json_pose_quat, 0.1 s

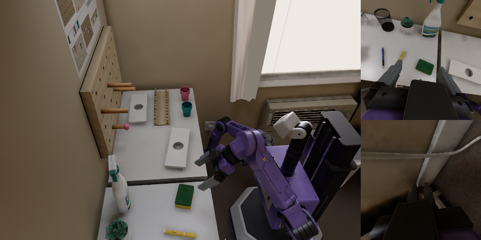R 397 -645 102, 35 -69 -63, -44 47 -76, 18. L 491 185 953, 71 0 -71, 0 -100 0, 94. Base. Camera 586 750 1723, -4 -74 -67, -100 6 -2
{"right": {"position": [0.397, -0.645, 0.102], "rotation": [0.064, -0.287, 0.856, -0.425], "gripper": 0.018}, "left": {"position": [0.491, 0.185, 0.953], "rotation": [0.000, -0.923, 0.001, -0.384], "gripper": 0.094}, "base": [0.000, 0.000, 0.000]}

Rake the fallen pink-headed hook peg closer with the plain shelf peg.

{"right": {"position": [0.400, -0.645, 0.089], "rotation": [0.110, -0.289, 0.816, -0.489], "gripper": 0.000}, "base": [0.000, 0.000, 0.001]}
